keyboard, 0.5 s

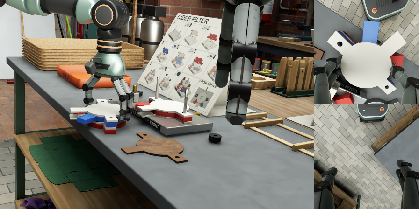R 88 87 400, 0 100 0, 15 0 99, 126, tips 0 -75 146, 12 74 147, -12 74 147. L -104 285 938, 0 100 0, -86 0 51, 95, tips 0 57 146, 12 -55 147, -12 -56 147. Base. Camera 317, 2 27 96, 100 -9 0

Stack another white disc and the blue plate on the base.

L> d47 r65 w13 q4 x15
